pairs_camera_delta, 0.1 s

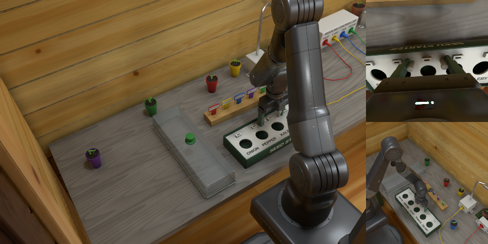R 346 -17 1383, 6 68 73, 85 -42 32, 93. Base. Camera 1077, -6 -68 -73

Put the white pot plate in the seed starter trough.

position x=+0 y=+0 z=+0 rotation rx=-0.1 ry=+0.1 rz=+0.0 grip=+10 | base forward=+0 left=+0 turn_left=+0.0
